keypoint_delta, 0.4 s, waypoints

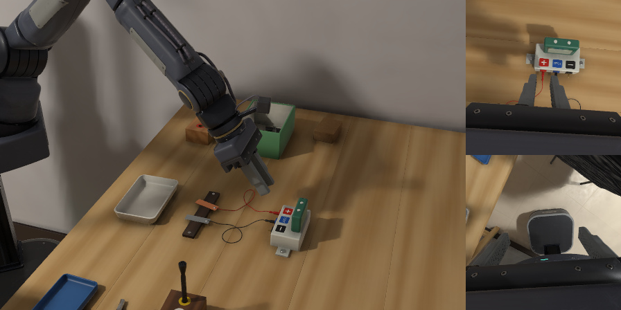R -507 449 823, 0 100 0, -94 0 -35, 110. L 61 640 920, 53 83 -17, -31 0 -95, 21. Camera 724, 0 53 85, 100 0 0

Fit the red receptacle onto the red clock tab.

R500500500500500500500500500 L479458506499501501499501501
